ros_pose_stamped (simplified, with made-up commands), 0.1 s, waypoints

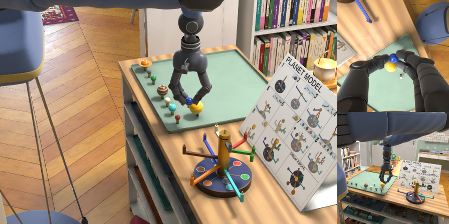R 620 -141 116, 0 0 -100, -87 50 0, 16, tips 0 -20 176, 15 17 178, -15 19 178. Base. Camera 273 -1669 1047, 15 83 -53, 98 -18 -1
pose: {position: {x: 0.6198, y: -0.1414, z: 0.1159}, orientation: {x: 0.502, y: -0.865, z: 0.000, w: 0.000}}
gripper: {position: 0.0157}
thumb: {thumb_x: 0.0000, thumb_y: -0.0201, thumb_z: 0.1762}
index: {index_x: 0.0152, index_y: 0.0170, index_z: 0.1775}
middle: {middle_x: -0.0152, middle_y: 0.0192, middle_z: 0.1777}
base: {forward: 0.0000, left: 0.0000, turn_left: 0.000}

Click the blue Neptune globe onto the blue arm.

pose: {position: {x: 0.6273, y: -0.1702, z: 0.1154}, orientation: {x: 0.504, y: -0.863, z: 0.004, w: -0.001}}
gripper: {position: 0.0017}
thumb: {thumb_x: 0.0000, thumb_y: -0.0111, thumb_z: 0.1731}
index: {index_x: 0.0152, index_y: 0.0105, index_z: 0.1750}
middle: {middle_x: -0.0152, middle_y: 0.0125, middle_z: 0.1757}
base: {forward: 0.0000, left: -0.0001, turn_left: -0.001}
